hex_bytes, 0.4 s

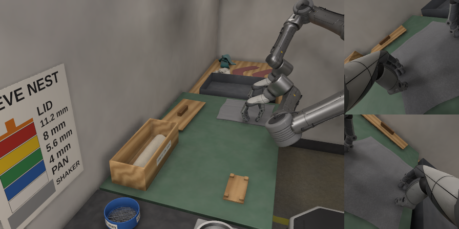R 471 687 1505, 0 100 -1, -93 1 37, 32, tips 15 26 135, 25 74 135, 7 75 135, -11 75 131. L 395 687 1310, 0 100 0, 93 0 -37, 27, tips 15 -30 133, 24 -72 135, 7 -74 135, -11 -75 131. Base. Camera 710, -1 45 89, 100 2 0

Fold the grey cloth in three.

7FA7F6871800800800B248008008008008008008008008008008008007F980F875800800800B0F7FE7F58017FC7F28028007F97F9800800800800800800
